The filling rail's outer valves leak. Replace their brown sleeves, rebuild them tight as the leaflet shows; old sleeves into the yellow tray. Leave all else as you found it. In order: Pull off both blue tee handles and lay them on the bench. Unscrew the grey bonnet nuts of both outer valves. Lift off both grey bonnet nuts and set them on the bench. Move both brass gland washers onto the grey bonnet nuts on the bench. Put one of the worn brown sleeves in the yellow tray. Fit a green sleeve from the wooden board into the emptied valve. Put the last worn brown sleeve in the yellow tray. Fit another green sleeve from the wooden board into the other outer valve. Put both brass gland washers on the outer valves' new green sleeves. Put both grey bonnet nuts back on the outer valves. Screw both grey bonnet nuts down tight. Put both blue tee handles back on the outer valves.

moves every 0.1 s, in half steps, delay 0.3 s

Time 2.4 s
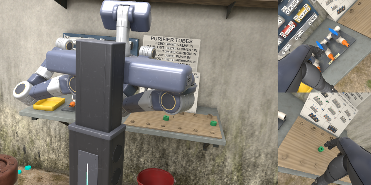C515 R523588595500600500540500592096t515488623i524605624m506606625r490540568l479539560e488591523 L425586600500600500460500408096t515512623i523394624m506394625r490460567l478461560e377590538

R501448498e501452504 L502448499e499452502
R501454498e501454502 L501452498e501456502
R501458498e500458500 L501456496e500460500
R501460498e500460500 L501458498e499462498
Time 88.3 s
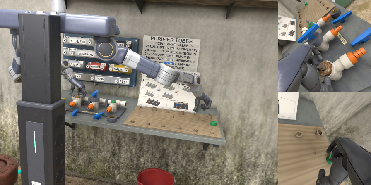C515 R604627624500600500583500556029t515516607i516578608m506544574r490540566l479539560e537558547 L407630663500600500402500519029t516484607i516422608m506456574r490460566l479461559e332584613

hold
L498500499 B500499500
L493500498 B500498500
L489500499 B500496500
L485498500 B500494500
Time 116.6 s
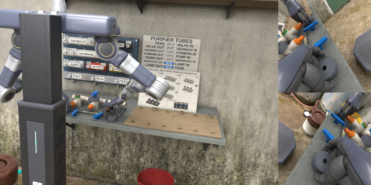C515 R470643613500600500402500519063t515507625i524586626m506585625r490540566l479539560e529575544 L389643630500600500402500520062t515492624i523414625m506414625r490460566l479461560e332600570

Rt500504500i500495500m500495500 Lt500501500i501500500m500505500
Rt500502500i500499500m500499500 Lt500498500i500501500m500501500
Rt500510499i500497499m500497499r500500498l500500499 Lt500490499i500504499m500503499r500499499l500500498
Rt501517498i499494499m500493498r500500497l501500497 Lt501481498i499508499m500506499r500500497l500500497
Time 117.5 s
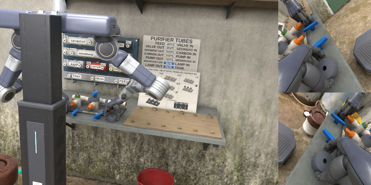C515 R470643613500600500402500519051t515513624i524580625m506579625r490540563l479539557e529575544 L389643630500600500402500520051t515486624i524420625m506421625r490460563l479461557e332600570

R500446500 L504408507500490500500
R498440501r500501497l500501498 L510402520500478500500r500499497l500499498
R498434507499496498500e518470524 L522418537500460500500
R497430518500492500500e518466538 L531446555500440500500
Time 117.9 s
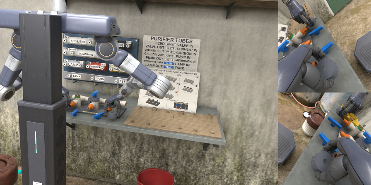C515 R470635613500600500402500519050t515513624i524579625m506578625r490540560l479539554e531573544 L389631630500600500402500519050t515486624i524420625m506421625r490460560l479461554e330598573

R498438534500486500500r499501498l500501499 L532472559500430500500r499499498l500499499
R498452549500480500500 L529490554502426499500
R494466558500474500500 L525498547502426499500
R492478565500468500500r500502499l500501499 L521500542502426499500r500498499l500499499e533516498
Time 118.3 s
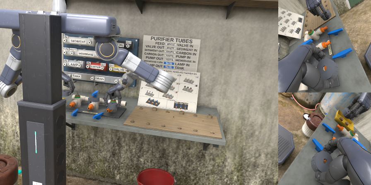C515 R470621616500600500401500516050t515513624i524579625m506578625r491541558l479540552e535566548 L394613638499600500401499489050t515486624i524420625m506421625r490459558l479460552e329597583

R493488567500464500500 L517500537502426499500e532514503
R495494566500458500500 L516500533502426499500e534512511
R495498560500456500500 L517500530502426499500e534506521
R493500552500456500500 L517500528502426499500e531500534
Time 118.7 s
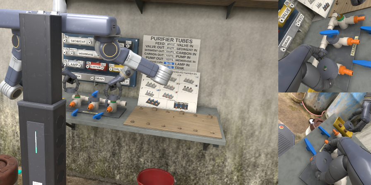C515 R469613629500600500400500496050t515513624i524579625m506578625r490542556l478541551e534562567 L399612649500600499422499437050t515486624i524420625m506421625r490458556l478458551e336600584

R494500543502460499500 L514502527502426501500e531494547
R494500537502462499500 L512502526502426501500e532490559
R497502532502466499500 L513502523500428500500e538486564
R497504526500470500500 L513504521500428500500e544482562
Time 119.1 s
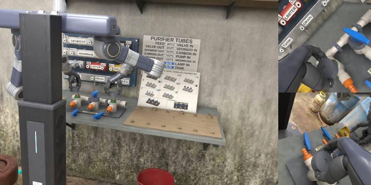C515 R468612643500600499407500464050t515513624i524579625m506578625r490543556l478542551e525557588 L403612656500600499468500405050t515486624i524420625m506421625r490457556l478458551e343601589

R498502515499480498500 L508504512502450499500e534484542
R499500504501492498500 L503500503502480499500e513494517
hold
hold
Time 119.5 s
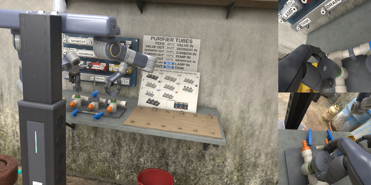C515 R467613650499600500420499440050t515513624i524579625m506578625r490543556l478542551e515554600 L406613662500600500524500403050t515486624i524420625m506421625r490457556l478458551e352598602

hold
hold
R501512498 L498512499
R501524496500496500500 L498524499500496500500
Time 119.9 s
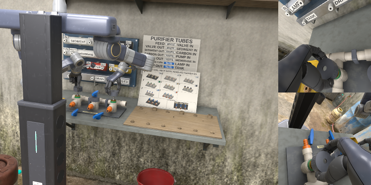C515 R467613651500600500422500437050t515513624i524579625m506578625r490543556l478542551e514553601 L407613663500600501532501405050t515486624i524420625m506421625r490457556l478458551e353597604

R500530494500476500500 L498532499500478500500
R499532496500458500500 L499536498500458500500
R500534500500454500500e452498535 L499534498500454500500t502480497
R498530501500458500500e456496528 L500528500500458500500
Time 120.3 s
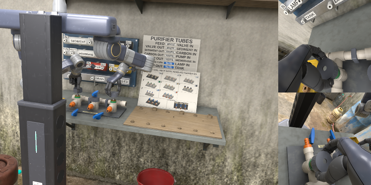C515 R468616651500600500423500437050t515513624i524579625m506578625r490543556l478542551e513555601 L406616663500600500534500406050t515486624i524420625m506421625r490457556l478458551e353598602

R498522499500466500500e463500522 L498522499500466500500
R499516496500476500500e474500516 L498516494500476500500
R499508498502488499500 L499508496500488500500
R500504500502504499500 L499506498500504500500
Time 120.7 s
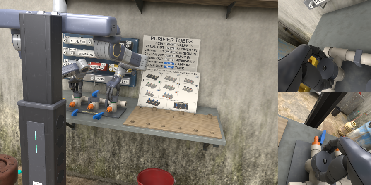C515 R468623651500600500447500415050t515513624i524579625m506578625r490543556l478542551e505555607 L406624663500600500562500421050t515486624i524420625m506421625r490457556l478458551e359598604

R502504499499548498500 L500506500498548501500
R502504499500590500500 L500506500498592501500e439520443
R502504499500610500500 L499506498500610500500
R499504498500614500500t503519497m500489497e578534412 L499506498500612500500e445516427
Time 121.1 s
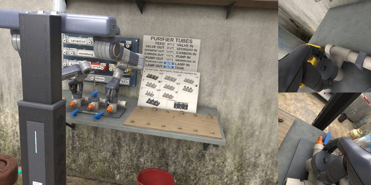C515 R468625651500600500456500410050t515514624i524579625m506579625r490543556l478542551e502555609 L406625663500600501569500428050t514486624i524421625m506422625r490457556l478458551e361598604

R500504500500614500500 L501506498500614500500
R500504500500614500500e559530403 L501506498500614500500e444490481
R499502498501606502500 L501506498500604500500
R499502498501596502500e536512425 L499506496500596500500
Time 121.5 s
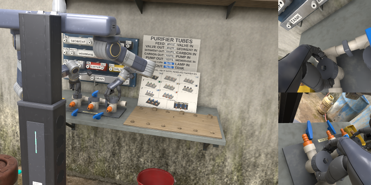C515 R468625651501600500406501465050t514513624i524579625m506578625r490543556l478542551e518561594 L406625663500600500500500400050t516487624i524421625m506422625r490457556l478458551e348602591

R499504498501590502500 L499504496500590500500
R499504496501586502500e505530446 L499506496500584500500
R499504496500582500500 L499506496499582498500
R497504497500584500500e478552469 L499506496499584498500
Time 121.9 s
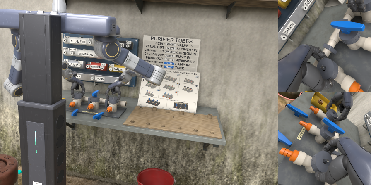C515 R468625651501600500409501542050t515513624i524579625m506578625r490543556l478542551e528566576 L406625663499600500429499430050t516486624i524421625m506422625r490457556l478458551e336597593

R498502499501586502500 L499506498500586500500
R498502499501590502500 L499504496500590500500
R496502499500600500500 L499506496500600500500
R496502501502610499500e417564531 L499506496500610500500
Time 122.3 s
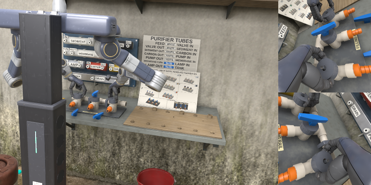C515 R468625651501600500452501588050t514513624i524579625m506578625r490543556l478542551e527573567 L406625663500600500401500485050t516486624i524421625m506422625r490457556l478458551e330587606

R498502501502614501500 L497504497500614500500
R498502501502614501500t505521497m500491498e416526569 L498504499500614500500
R498502501502614499500 L499504498500614500500
R496502501502604499500 L499504498500602500500e583452540
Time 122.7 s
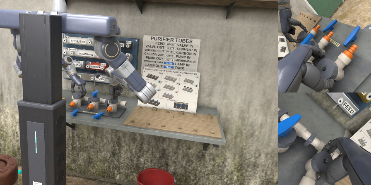C515 R468625651500600499525500597050t514513624i524578625m506578625r490543556l478542551e513589568 L407625663500600500418500557050t516486624i524421625m506422625r490457556l478458551e339576623

R496500501500562500500 L498504499500562500500
R496500501500520500500
R496500501502504499500 L498504499500504500500
hold
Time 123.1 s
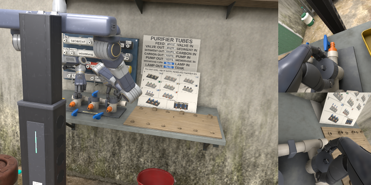C515 R468625651500600500588500547050t514513624i524578625m506578625r490543556l478542551e496592582 L407625663500600500486500599050t516486624i524421625m506422625r490457556l478458551e357564635

hold
R496502501502498501500t504515499i499493499m500493499 L498504499500498500500t499486499i499507500m500506499
R496502501502494501500t501504500i500498500m500498500 L498504499500494500500t500496500i500502500m500502500
R497500503501490502500t500499500i500501500m500501500 L498504499501490498500t500501500i500499500m500499500
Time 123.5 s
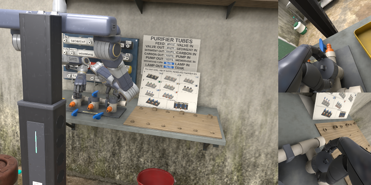C515 R468625651501600499592500539050t514513624i524578625m506578625r490543556l478542551e494592584 L407625663500600500495500600050t516486624i524421625m506422625r490457556l478458551e359563636

R497502503500480500500t500498500i500502500m500502500 L498504499501480498500t501502500i500498500m500498500
R498502501502446499500t500497500i500503500m500503500e542500465 L498504499500446500500t501503500i500497500m500497500
R500498500501410502500t500496500i500505500m500504500 L498502499500410500500t501504500i500496500m500495500
R501496496501394502500t500495500i500505500m501506500r500499502l500499501e574492428 L499498496502394499500t500505500i500495500m500494500r500501502l500500503e414550449
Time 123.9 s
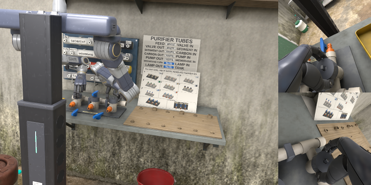C515 R468625651500600499590500544052t514512624i524580625m505579625r490543556l478542551e494592583 L407625663500600500490500599052t515488624i524420625m506421625r490457556l478458551e358564635

R498496494502392501500t501496500i500504500r500498506l501498505 L498498494502392499500t499503500r500502506l501502505
R499498496501392502500t501499500m501502500r500498505l500498504e581458449 L499498496501392498500i500499500m501498500r500502504l501503506
R501498498501392502500t501501500r500498504l501498506 L499498498501392498500r500502506l500501503
R504498499501402502500r500498503l500499504 L500500500499402498500r500501505l500500502e460548422
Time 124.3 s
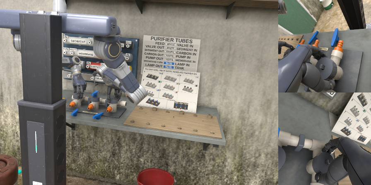C515 R467626652500600499550501587062t514508624i524584625m506584625r490543556l478542551e507591572 L406626663499600500436499577061t516492624i524415625m506415625r490457556l478458551e344572628

R502498499501412502500r500499503l501500504 L501500498499412498500l500500502
R502498499501416502500l500500502 L501498498500416500500
R502496499501420502500r500500502 L499498498500418500500r500500501
R501494502501420504500r500500502 L499500496500420500500r500500501l501500501
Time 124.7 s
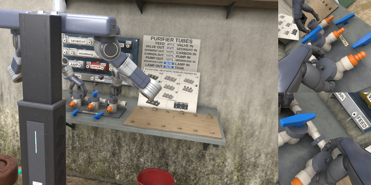C515 R467626651501600499472501596065t515507624i524586625m507586625r490540562l479539557e523580565 L406626663500600500400500506065t515493624i524414625m507413625r490460563l478460557e331584610

R499494502501416502500 L499500496500416500500
R498496501501410502500r500501501 L499500498500410500500
R499498498501402502500 L499500498501404502500l500501501
R499498498500396500500e454474591 L499500498501398502500e560524492
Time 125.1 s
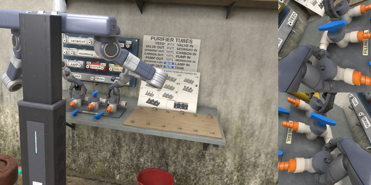C515 R468626651501600500420501560064t515507624i524586625m507586625r490539565l478539559e529568571 L406626663500600500416500446065t515493624i524414625m507413625r490460566l478460558e332594596

R498498501500392500500 L499502498501392502500
R498498501500392500500e429464599 L498502499501390502500
R498500499500390500500 L498502499499390502500
R499498498501390498500 L499500498499392502500e565472583
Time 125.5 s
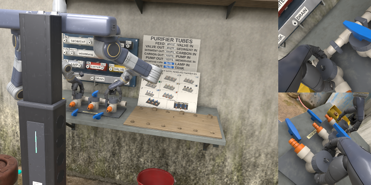C515 R468626651500600500400500491064t515507624i524586625m507586625r490540566l478539559e522565587 L407626663501600500474500403065t515493624i524414625m507413625r490460566l479461560e344602588

R499498498501412498500 L501498496501412502500
R499498498499456498500 L501496496501456502500
hold
hold
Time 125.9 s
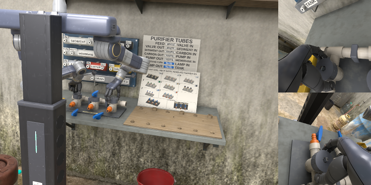C515 R467626651499600500441500419064t515507624i524586625m507586625r490540566l478539559e505557606 L406626663501600500555500417065t515493624i524414625m507413625r490460566l479461560e357599601

L501500498498500501500
hold
hold
Rt500506500i500495500m500495500 Lt500495500i500505500m500505500
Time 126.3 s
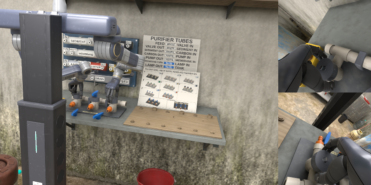C515 R467625651500600500458500409064t515507624i524586625m507586625r490540566l478539559e501556609 L406626663500600501570500429065t515493624i524414625m507413625r490460566l479461560e361598604

hold
Ri500495500m500495500 Li500505500m500505500
Rt500505500i500495500m500495500 Lt500496500i500505500m500505500
Ri500501500m500499500 Lt500496500i499505500m500505500
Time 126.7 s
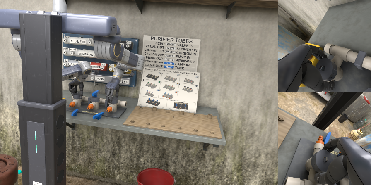C515 R467626651500600500457500409062t515508624i524585625m507585625r490540566l478539559e501556609 L406626663500600500570500429063t515493624i524415625m507414625r490460566l479461560e361598605

Rt500501500i500499500m500499500 Lt500496500i499500500m499500500
Rt500508500i499495500m500495499r500500499l500500499 Li499502500m500502500
Rt501515498i499491499m500491498r500500497l501500497 Lt500489499i500505499m500505499r500500498l500499498
Rt501518498i499490499m499490498 Lt501483498i499510499m500509498r500500497l501500497
Rr500500497l501501497 Lt501482498i499510499m500510498l501499497
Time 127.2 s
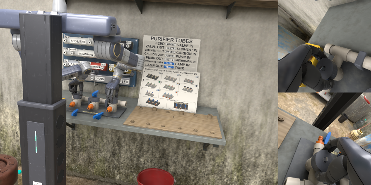C515 R467626651500600500457500410054t515513624i524582626m507582626r490540566l478539559e501556609 L406626663500600500570500429054t515488625i524420626m506419626r490460566l479461560e361598605

R501500498500522500500t502519497i499489499m500489498r500500497l501501497 L498500499500522500500t501481497i499511499m500511498r500500497l501499497
R501500498500566500500e548514467 L498500499500566500500r500500497e453516462
R501500498502600499500r500500497l500500498 L499500498500598500500l500500498
R501500498500612500500r500500497l500500498e580532420 L499500496500610500500t500480497r500500497l500500498e438520427
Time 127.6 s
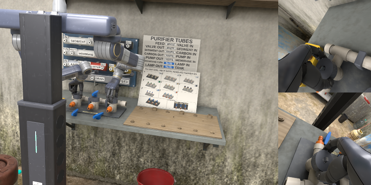C515 R467626651500600500455500410051t515515624i524581625m506580625r490540562l479539556e501556609 L406626663500600500569500427051t515486625i524421625m506420625r490460563l479461557e361598605

R501500498501612502500 L499500496500612500500
R499500496500612500500e564534401 L499500498500612500500r500499497l500499498e443496465
R499500496500610500500r499501498l500501499 L499500498502610499500
R499500496501602502500e540518417 L499500496499602498500
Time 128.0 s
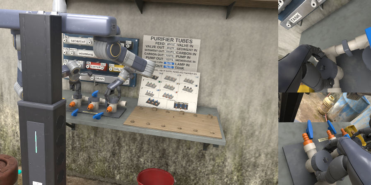C515 R468626651501600500407501464051t515515624i524581625m507580625r491540559l479540553e515561597 L406626663500600499502499400050t516486625i524421626m507420625r490460560l479460554e350602593

R497500497502594501500 L499500496499594498500r500499498l500499498
R497500497500588500500m499490498r500501499l500501499e509530441 L498500499499588498500
R497500497500582500500 L498500499498582499500
R497502497500582500500e485542465 L499500498498580501500r499499499
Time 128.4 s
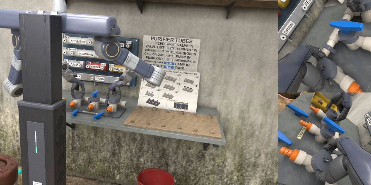C515 R468626651501600500410501543051t515514624i524580625m507580625r490541557l479541552e527567577 L406626663499600500429500430050t515486624i524421626m506420626r490459558l478459552e337598591

R497502497502584499500r500502499 L499500498500582500500
R498500499502586499500 L499500498500586500500
R496500499500592500500 L498500499498594501500
R496500499500604500500 L498502499498604501500
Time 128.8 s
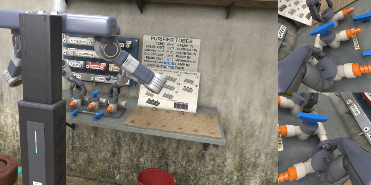C515 R468626651500600499453501588051t514514624i523580625m506579625r490542556l478542551e527574566 L406626663499600500401499486050t515486624i524421626m506420626r490458556l478458551e329588604

R498500501502612499500e417552544 L499502498500608500500e567440582
R498500501501612498500 L499500498500610500500
R498500501499612498500e422514580 L499500498500612500500
R498500501500612500500 L499500498500612500500
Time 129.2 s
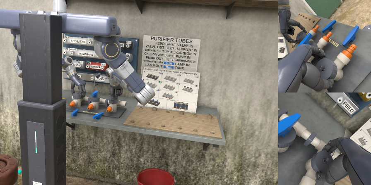C515 R468626651499600499526501597051t514513624i523579625m506579625r490543556l478542551e514589565 L406626663500600500418500558050t515486624i524421626m506420625r490458556l478458551e336577621

R498498499501584498500t505521497i500493499m500493498 L501500498500582500500
R498498499501538498500 L501500498501536502500
L499498498
L499500498502500499500
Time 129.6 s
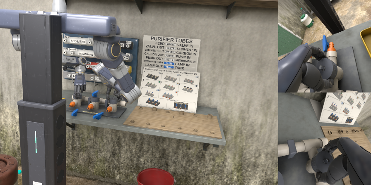C515 R468626651499600500588501547051t512513624i523578625m506578625r490543556l478542551e497593580 L406626663500600500487500599050t515487625i524422626m507421625r490458556l478458551e355565634

Rt506520497i499492499 L499500498t500481497i499509499r500499500
R498500501500496500500t502510499i500496499m500496499 L499500498500496500500t500491499i499504499m500504499
R499500502500492500500t499500500i501500500m500501500 L499500498500494500500t500501500i500499500m500499500r500501500
R499498502499490498500t499498500i500501500m500502500 L499500498500490500500t500502500i500498500m500498500r500501500
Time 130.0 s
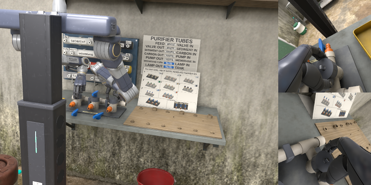C515 R468626651500600500592500538051t513513624i524579625m506579625r490543556l478542551e493593583 L406626663500600500495500600050t516487625i524422626m507421625r490458556l478458551e359564636

R498498501499488498500t500497500i500503500m500503500 L499500498500488500500t500503500i500497500m500497500e492496500
R499500498500460500500t500497500i500504500m500504500e530500476 L499500498500462500500t501503500i500496500m500496500
R501500498500420500500t501495500i500506500m500505500r500498502l500499502 L499498498502420499500t500505500i500494500m500495500r500501502l500501502
R501498496500398500500t501497500i500504500r500499504l500499503e568498427 L499498496502398499500t500503500r500501503l500501503
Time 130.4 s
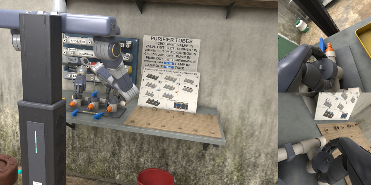C515 R468626651500600500590500544055t513511624i524580625m505581625r490543556l478542551e494593582 L407626663500600500490500599055t515489625i524420625m507419625r490458556l478458551e358564635

R498498494500392500500t502499500m501503500r500498507l501497504 L497498497500392500500r500501507l501502506
R499498496500390500500m501501500l501499505e577466443 L499498496500390500500l500501504e424554429
R499500498501390502500r500500504 L499500498500392500500i499500500r500500504l500500503
R502500499501398502500r500500502l500500503e579430487 L500500500499398498500r500500502l500500502
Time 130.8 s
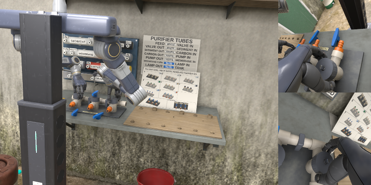C515 R468626651500600500548500588064t514507624i524586625m505586625r490542559l478541553e504593572 L406626663499600501434499575064t515493625i524414625m507414625r490459558l478459553e345570630

R502498499501406502500r500500502 L499498498501406498500r500500502
R501498498501412502500l500500502 L499498498502412499500r500500502
R502498499501416502500r500500502 L501498498500416500500r500500502l501500501e497538440
R501496502501418502500r500499501e508464541 L501498496500420500500
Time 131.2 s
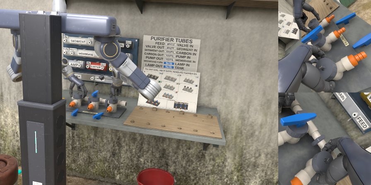C515 R467626651501600500470501595064t515507624i524586625m506586625r490541564l479539558e521582564 L406626663500600500400500504065t515493625i523413625m507414625r490460564l478460557e331582612

R499496502501416502500 L499500498500418500500
R498498499500410500500 L499500498500410500500l500501501
R498498501500406500500 L499500498500406500500
R498498501500400500500e459474592 L499500498500400500500
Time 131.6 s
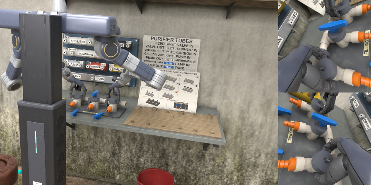C515 R468626651501600500418501558064t515507624i524586625m506586625r490540566l479539559e529570570 L406626663500600500418500443065t515493625i523414625m507414625r490460566l479460559e330592598

R498498499500392500500 L499502498499394502500
R498498499500390500500 L498502499499390502500e557500543
R498498499500392500500 L498502499501390502500
R498498501500392500500e417462584 L498500499501390502500
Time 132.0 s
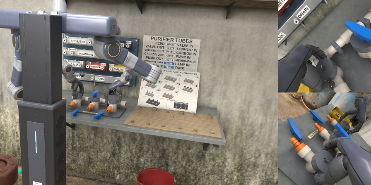C515 R468626651501600500401501487064t515507624i524586625m506586625r490540566l479539559e522566585 L407626663501600500478500402065t515493625i523414625m507414625r490460566l478461559e342601589

R499498498499402498500 L499500496499402502500
R501498498501442498500 L501498496499442502500
R501500498501480498500
L501498496
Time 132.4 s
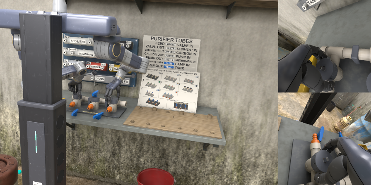C515 R467626651499600500443499418064t515507624i524586625m506586625r490540566l479539559e507558605 L406626663501600501558500418065t515493625i523414625m507414625r490460566l478461559e355600600

hold
L499500498500500500500
Rt500501500i500499500m500499500 Lm500501500
Rt500505500i500495500m500495500 Lt500495500i500505500m500505500
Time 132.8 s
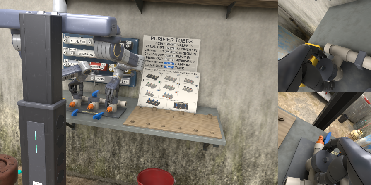C515 R467626651500600500458500409064t515507624i524586625m506586625r490540566l479539559e501556609 L406626663500600500570500429065t515493625i523414625m507414625r490460566l478461559e361598604

L499498498
Rt500505500i500495500m500495500 Li500505500m500505500
Rt500504500i500499500m500495500 Lt500496500i500505500m500505500
Rt500504500i500501500m500501500 Lt500496500i500505500m500505500
Rt500499500i500499500m500499500 Lt500501500i501500500m500500499
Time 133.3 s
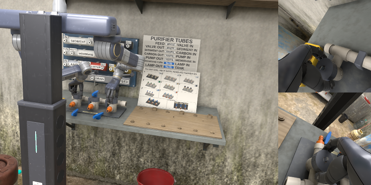C515 R468626651500600500458500409057t515511624i524583625m506583625r490540566l479539559e501556609 L406626663500600500570500429058t515490625i523417625m507418626r490460566l478461559e361598604

Rt500507500i500495500m500496499r500500499l500500499 Lt500494500i500502500m500503499r500500499
Rt501514498i499491499m500491498r500500497l500500497 Lt500486498i500506499m500507498r500500497l501499498
Rt501519497i499490499m500490498l501500497 Lt501480497i499509499m499510498
Rr500500497 Lr500500497l501499497
R499498498500530500500t501518497i499489499m500489498r500500497l501501498 L499498498500530500500t501481497i499511499m500512498r500500497e476502490
